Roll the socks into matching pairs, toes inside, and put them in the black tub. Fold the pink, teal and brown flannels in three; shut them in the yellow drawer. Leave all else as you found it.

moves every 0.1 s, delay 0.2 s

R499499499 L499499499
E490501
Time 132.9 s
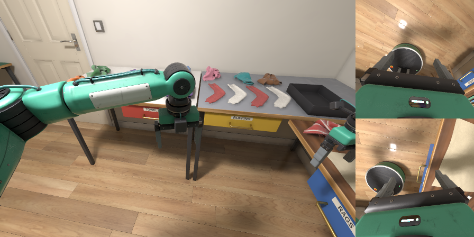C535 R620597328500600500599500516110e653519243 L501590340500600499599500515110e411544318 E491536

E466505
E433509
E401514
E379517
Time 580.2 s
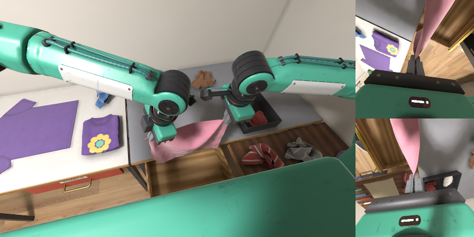C554 R542607325503600509477492597002e632562319 L480607309468595502544517412002e408532316 E488554

R499524497 L501525498498497498500
R499527498499500500500 L500527499
R500528498499500500500 L499528499499500500500
R500524498498500500500 L499524499499500499500
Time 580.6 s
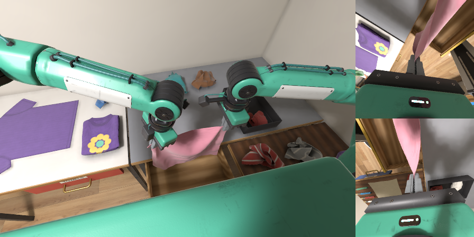C554 R542617324504600500477501597002e633567318 L480617308473596496556512418002e406540317 E488554

R499518499498500499500 L499519500498500499500
R498511503498500499500 L498512503497500499500
R497507508497500499500 L497507508497500499500
R495504514497500499500 L496504515496500499500
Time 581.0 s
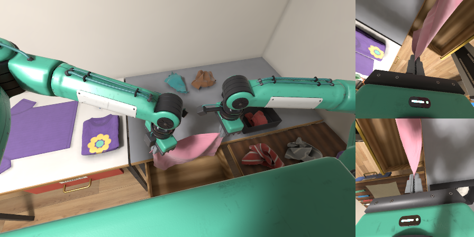C554 R542628324504600498477503597002e632571317 L480628308473596493556510418002e406547318 E488554

R494502519497500499500 L494503522496500499500
R493501524497500499500 L493502527496500499500e494500498
R492502527497500500500 L492502528496500498500
R493502526497500500500 L493503528496500498500
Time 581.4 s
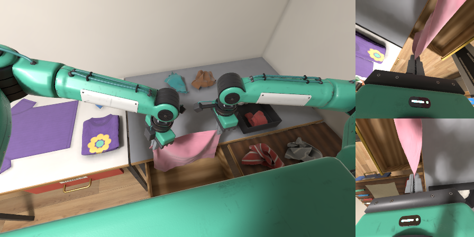C554 R541631330505600493477508597002e630573319 L478631314474596488556505418002e404550317 E488554

R493503524497500499500 L493504525495501499500
R493505522496500499500 L493505523494504498500
R494507520494500498500e484501513 L494507520492507496500
R495509518493500498500 L494510519492509495500
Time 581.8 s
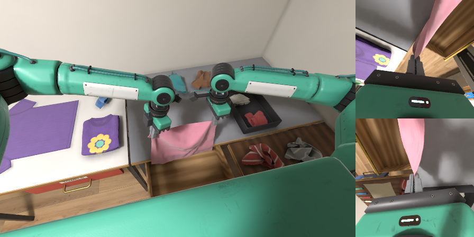C554 R538632341506599488477513596002e625574324 L476633327476595481556497417002e402552317 E488554

R494511518494500498500 L495512518492509496500
R495513518494500499500 L495513518492509496500
R495513518494500499500 L495513518491509495500
R495513518493500498500 L495514518491510495500
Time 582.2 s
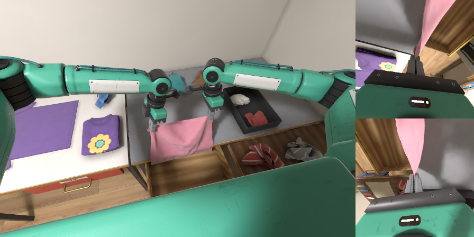C554 R536636349508597479477522595002e618575329 L474636334479594473547485413002e403557317 E488554

R494514518493500498500 L495515518492509496500
R494515518494500498500 L495515518493505497500e516513504
R495516518495500499500 L495516518494502498500
R495517518495500499500 L495517518495501498500
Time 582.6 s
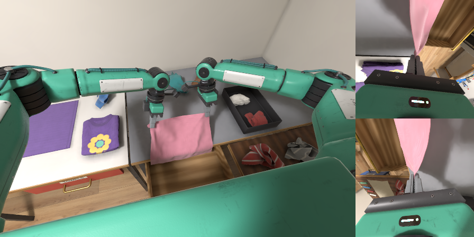C554 R534643359511594468478534592002e610578333 L472643344481591462532469410002e407564317 E488554

R495517518494500498500 L495518517495500498500
R494516517494500498500 L495517517494500499500
R494514516495500499500 L495515516494500499500
R496512515496500499500 L495512515496500499500
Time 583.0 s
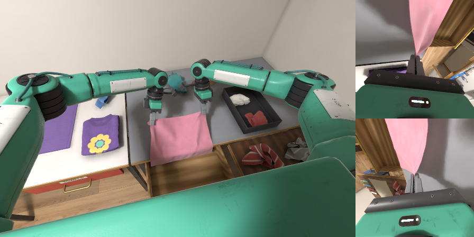C554 R532650366513591461479541589002e600582336 L470650351483588455529461413002e413570318 E488554

R496510514497500499500 L496510513497500499500
R496509513498500499500 L496509512498500499500
R496508512498500499500 L496509512498500499500
R496506511497500499500 L496507512497500500500
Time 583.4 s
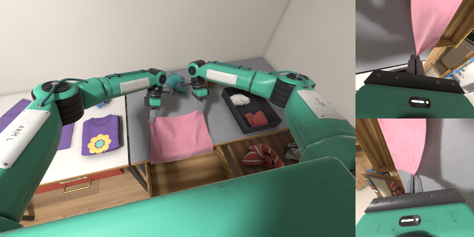C554 R531656373514588454480548585002e590585339 L468656358484584448529454416002e423576319 E488554

R497504510497500499500 L497505509497500500500
R498502506 L498502504
hold
hold
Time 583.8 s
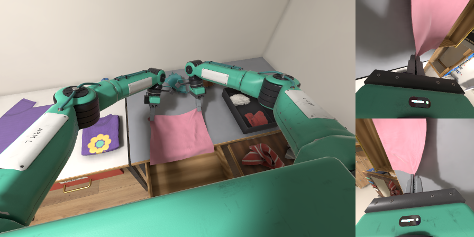C554 R529660379515585449480553583002e582587341 L467660364485582444528449419002e432581319 E488554

hold
hold
hold
hold
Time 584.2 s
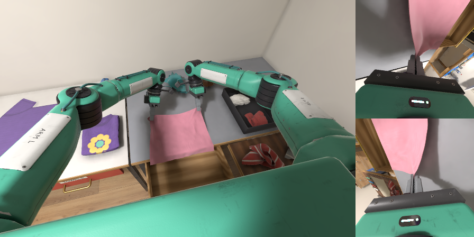C554 R529660380516585450480553583002e581587341 L467660365485582444528449418002e433581319 E488554

hold
hold
hold
hold
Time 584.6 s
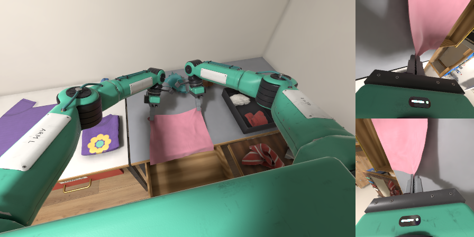C554 R529660380516585450480553583002e581587341 L467661365485582444528449419002e433581319 E488554

hold
hold
hold
hold
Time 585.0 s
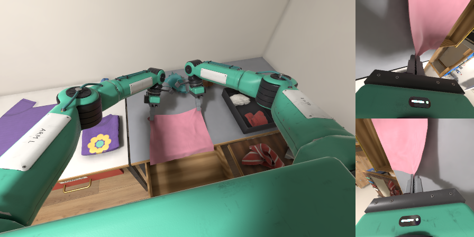C554 R529660380516585450480553583002e581587341 L467661365485582444528449419002e433581319 E488554

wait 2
R501500498505500502500e509496499 L497500497506501499500
R503501497511500504500 L495501496512502498500e467488500
R504500496513501504500 L493500494514502497500e461486498
R504500495513501505500 L495500493514502497500e465488496
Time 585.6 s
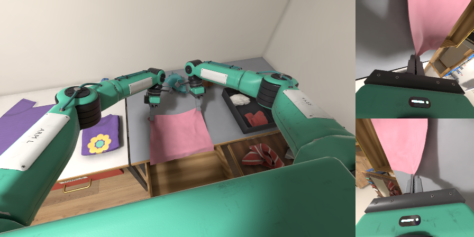C554 R529661380515586452480550584002e583586341 L466661365485583447528452417002e430580319 E488554

R503501495513501505500 L496501493514501497500e467490494
R502501495514501505500 L498501493514501497500
R502500493515500504500 L499500493515501500500
R502500491516500504500 L500499492516501503500
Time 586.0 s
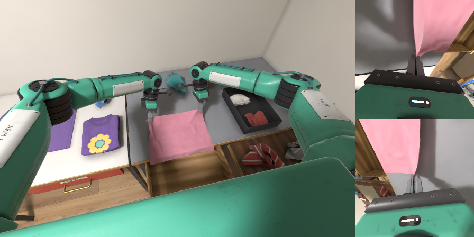C554 R531661379509594467478534592002e596585337 L465661363487592464524467409002e413573318 E488554

R502499490517500504500 L500499490517500504500
R502499489517500504500 L501499488517500504500
R502500488516500504500 L501499488517500503500e492487499
R502500488516500504500 L501500488516500503500e496489500
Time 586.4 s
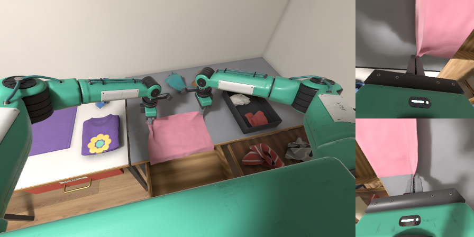C554 R532662376502599490477511597002e608584332 L465662360485598486523489403002e404569316 E488554

R503500488517500504500 L502501488516500504500
R503501488517500504500 L502501488517500504500
R502501488517500504500 L503501487517500504500
R502502487517500504500 L502501487517500504500
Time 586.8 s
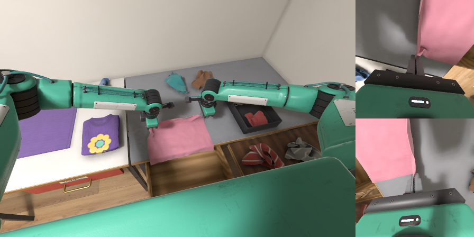C554 R533662371496598517477482596002e618584325 L465662355479597513523517404002e401564315 E488554

R502502487517500504500 L502502487516500504500
R503502487517500503500 L502502487516499504500
R503503488516500503500 L502504487516499504500
R502505488516500504500 L502505487516500504500e516510504
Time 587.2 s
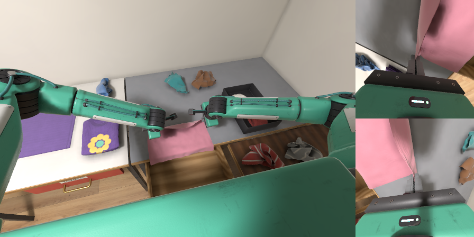C554 R534663366490592538479461589002e626587318 L466663350475591534521539410002e403565316 E488554

R502506489516500504500 L502506488516500504500e516514503
R502506488516500503500 L503507488515500504500e517518502
R502507489515500503500 L502507488515500504500e517520501
R502507490515500503500 L502507489515500503500e518519501
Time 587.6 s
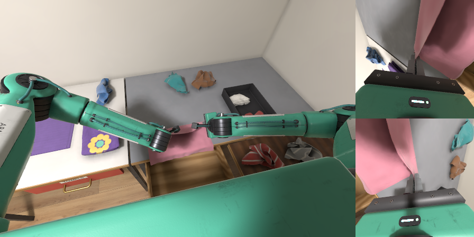C554 R535665361485578561482437576002e630592311 L468666345469577556518563424002e409570318 E488554

R502507491512500503500 L501508490511500502500
R501507492508500502500 L501508491507500501500
R501507493505500501500 L501507493505500501500
R501507494504500501500 L501508493504500501500
